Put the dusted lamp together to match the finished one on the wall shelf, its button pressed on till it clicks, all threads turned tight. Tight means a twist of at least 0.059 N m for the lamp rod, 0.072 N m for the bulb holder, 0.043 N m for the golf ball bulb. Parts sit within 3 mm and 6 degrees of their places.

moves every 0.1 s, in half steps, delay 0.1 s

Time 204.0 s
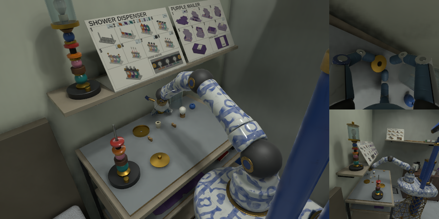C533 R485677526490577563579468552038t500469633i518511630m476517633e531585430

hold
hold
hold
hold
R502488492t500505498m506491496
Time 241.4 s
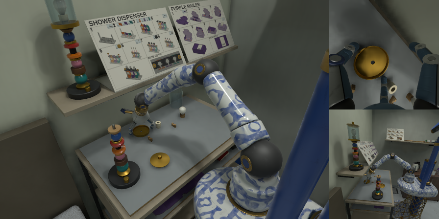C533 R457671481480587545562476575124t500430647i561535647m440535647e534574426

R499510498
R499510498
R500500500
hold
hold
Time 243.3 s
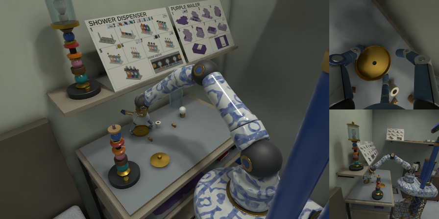C533 R457673481479587545562476575088t500441647i533519646m452533647e533575426

Ri497498499m518479497
Rt500517499i501500500m516478497
Rt500516500i503502501m514479498
Rt500515499i504502501m513479498
Rt500514500i504503501m512480499
Ri503502501m512481499
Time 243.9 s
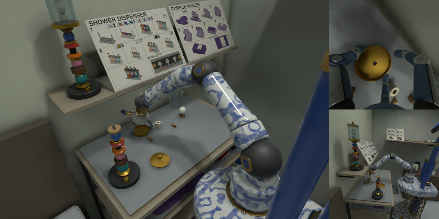C533 R457673481480587545562476575086t500442646i531518646m451533647e533575426

R502498499t500516500i499500500m515479498
R503486493502498499500t500519499i495497499m519477497
R505470485502496499500i494496498m520477497
R511450468501492502500
R516434448502486503500
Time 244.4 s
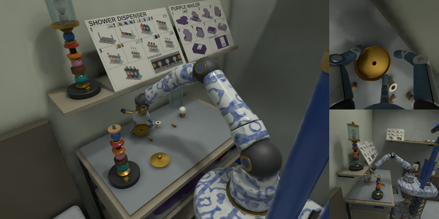C533 R457669479479586546560475576084t500441647i528516645m451532647e534572425

R520420432502480503500e548426459
R518414419501478502500e555426452
R518414414500480500500t500520499m519476497e554430446
R519414411497480499500
R520414413497478499500
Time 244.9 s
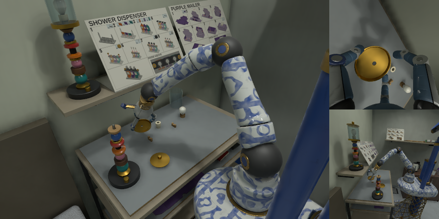C533 R462647458468585543546475585083t500441647i527516644m451532647e547552412

R520412413497478499500
R516412415496480498500e555458441
R510410417496480498500e553468445
R503406421496480498500e548474448
R496406420496480498500e539482460
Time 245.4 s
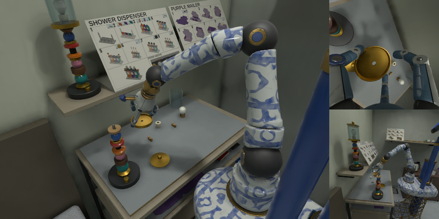C533 R466622434461585534528475593083t500441647i527516644m450532647e562538394

R485408420496484498500e526490473
R476414421496488498500e510494482
R470430427499490498500m518475497e495494484
R468450440
R476478461
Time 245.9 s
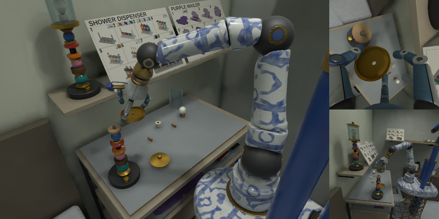C533 R460601413458586529516476596083t500441647i527516644m450532647e567535385

R487500478
R495504491498498501500
hold
hold
hold
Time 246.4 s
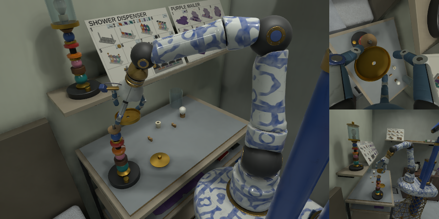C533 R458600409458586528515477596083t500441647i527516644m450532647e564534382

R486498492
R468498486
R453500480503500501500
R446500477
R458504481
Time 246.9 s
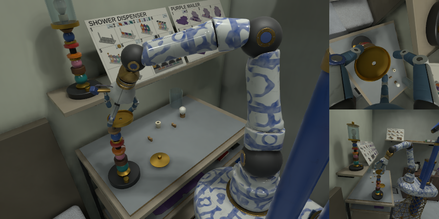C533 R450600406458586529515476596083t500441647i527516644m450531647e558534381

R474510488501500502500
R490506495
hold
hold
R502500499
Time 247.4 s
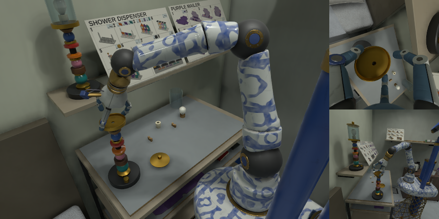C533 R445602404458586529516475596083t500441647i527516644m450531647e552536384

R502504499
R500506500
R500508500m518474497
R500510500
R500508500
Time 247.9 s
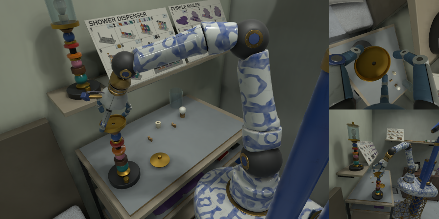C533 R445604404458586529516475596084t500441647i527516644m450531647e552536384

R500508500
R502508499
R502508499
R500508500e500504507
R500508500e498504508
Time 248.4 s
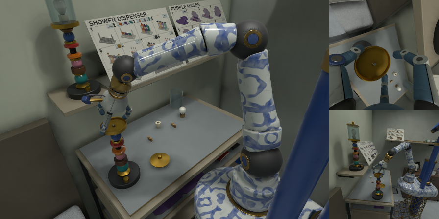C533 R445606403457586529516475596084t500441647i527516644m449531647e551536384

R501508502e499502503
R502508499e498500501
R500498500
hold
hold
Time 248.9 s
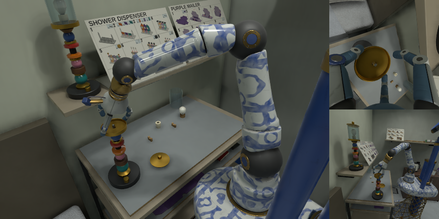C533 R444608404458586529516475596084t500441647i527516644m449531647e551536385

R502498499
hold
hold
R500500500t500518499m520480497
Rt500508500m509491500
Rt500499500m499500500
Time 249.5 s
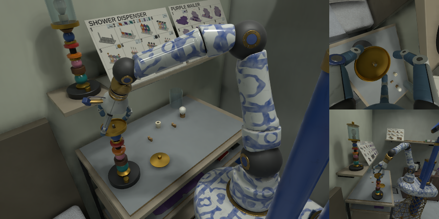C533 R444608404458586529516475596084t500441647i527516644m450532647e551537385

Ri501501501
Rt500498500i502501502m498500500
Rt500498500i503502501m498500500
Rt500497500i503502501m496501500
Rt500492500i517510502m490503500
Rt500493500i525514502m491504500
Rt500498500i522513500m495502500
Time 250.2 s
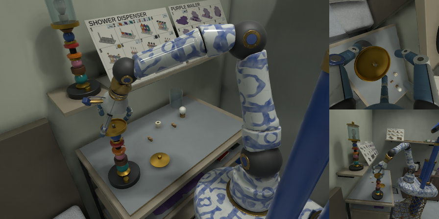C533 R445608404458586529516475596098t500435647i534520647m443534647e551537385

Ri514508499m500499500
Rm502498500
Ri503502499m503498500
Rm503498500
hold
hold
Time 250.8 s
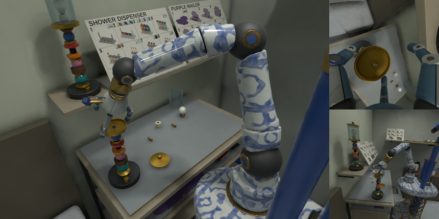C533 R445608404458586529516475596118t500433647i557533647m441534647e551537385

R502486499
R504470502
R513462511500496500500
R529464525497494499500t500503500i498499500m502499500
R551474546492490498500t500508500i493496500m506496500e552498508
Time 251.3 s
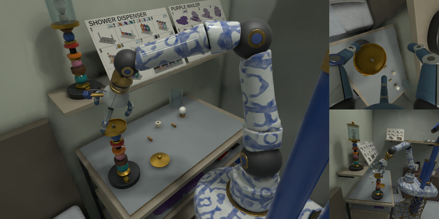C533 R447601405457586528514476596117t500433647i557533647m442533647e553536384

R571490562489486497500t500511500i490494500m510494500e568506536
R582510577491486496500t500509500i490494500m510495500e574516556
R582526581492488495500t500506500i490494500m510495500e572526564
R572546580493492497500t500504500i490494500m510494500e560530560
R560562580496496498500t500505500i490494496m510494498e543530551
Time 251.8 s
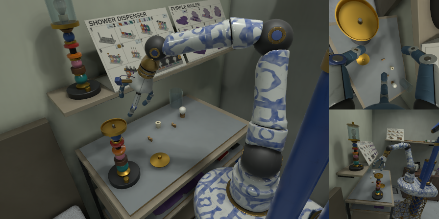C533 R466603423456588516502483598089t500446647i544525647m455526647e571538393

R548574579500500496500t500507500i490494492m510494493e524526544
R537582576501504495500t500508500i489494488m510494489e508524540
R527588572502506496500t500511495i490494490m510494489e497524537
R521590574503508498500t500512490i496498494m508495492e489524539
R518588576505508497500t500511488i497498498m503498496e483526541
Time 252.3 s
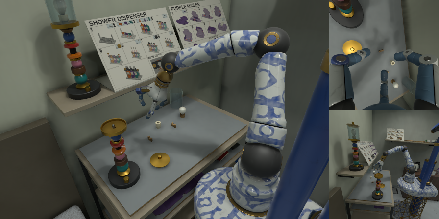C533 R478625445459590517503483599054t500459644i527516634m472516635e577546406

R516588577505508497500t500511491i498499499m503499499e480532545
R515586580503508498500t500506500i497498499m503498499e481538546
R518582583503508498500t500500504i492496496m508495496e481544549
R517580586505508497500t500495502i499500500m501500500e482548548
R516578584505508497500t500500496m498501501e482552548
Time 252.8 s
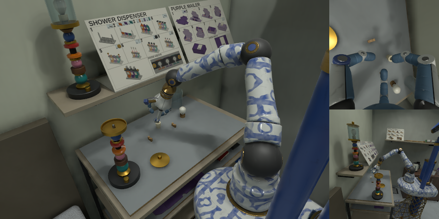C533 R483649467463590521509481598037t500469637i522513631m479512631e573557420

R512570574503508498500t500503495
R510560562503506498500t500502498i501500501m499501501
R498542543t500502499i495497498m505497498
R489526525t500500499i501500500m499500500
R490512511503502501500t500502499
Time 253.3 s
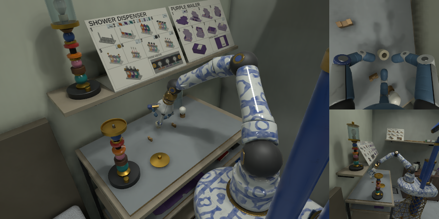C533 R485666483465591524513479597037t500470633i522513632m478512632e569570431

Rt500501500m497502501
hold
hold
R492504507
R486510511
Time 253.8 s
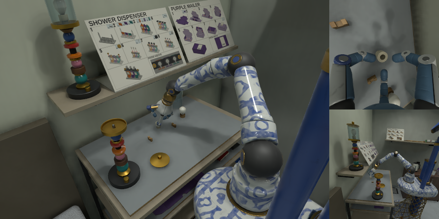C533 R484667484465590525514478597041t500471633i524514632m476514632e567571432

R484518512
R486522511
R492524507
R498520504
R500510500
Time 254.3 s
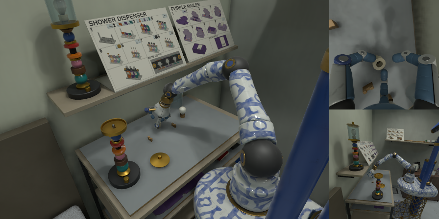C533 R480672487465590525514479597041t500471633i524514632m476514632e563576434

hold
hold
Rt500504500i498499500m502499500
Rt500506500i493496500m504498500
Ri496498500
Rt500504500i496498500m504498500
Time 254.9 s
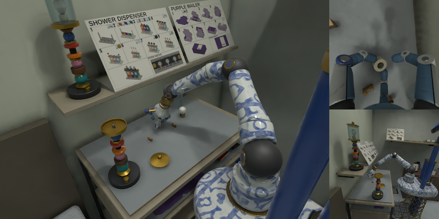C533 R480673487465590525514478597036t500475633i522513632m477513632e563577434

Rt500498500m500499500
Rt500500498i497498498m503497498
Rt500503497i495497497m505496497
Rt500503498i497498498m504497498
Rt500503499i499499500m502497499
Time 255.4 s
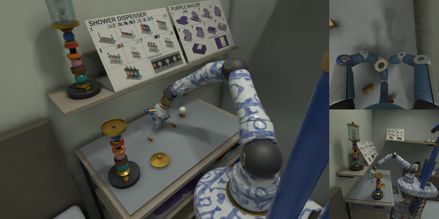C533 R480673487465590525514478597029t500475632i517510631m480512632e563577434

hold
Rt500504499
Ri499500500
Rm503496498
Rt500503498
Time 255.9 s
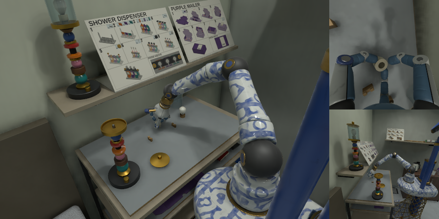C533 R480673487465590525514478597028t500476633i516509631m480513633e563577435

hold
hold
R501486495t500504498m503495498
R503470486e511484491
R496454467500498500500i499499499e513470483
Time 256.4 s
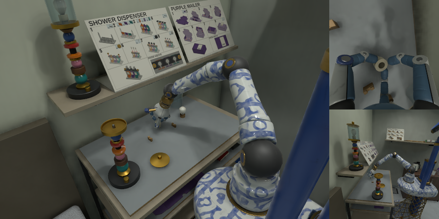C533 R480671486465590525514478597028t500476633i515509631m480513633e563576434

R488442446500494500500m504495497
R481428430500492500500
R478420417500490500500t500505497i499499499
R478416413498490501500i498499499m505494496
R478416413498490501500e514450454
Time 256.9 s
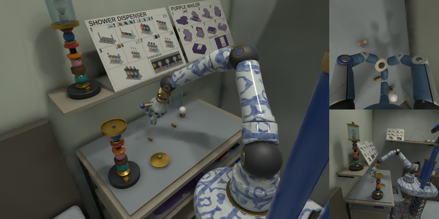C533 R476653469463590524508478597027t500476633i514508629m480513632e566562425

R477414416499490503500i499500500m505493497e514456454
R478414417499490503500e512456451
R477414416498490501500e510460452
R477414416500490500500e509464453
R477414416500490500500e507468454
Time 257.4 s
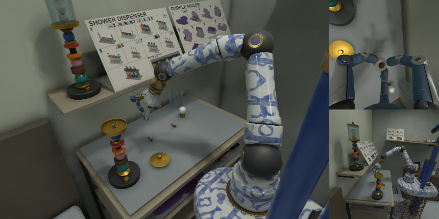C533 R470629445460589521500477597026t500476633i513508629m480513633e569548410

R476414414498490501500e504472456
R472418412498492501500e499476456
R468422412498492501500e491478459
R463428408501494502500e485480460
R459438406501494502500e479482461
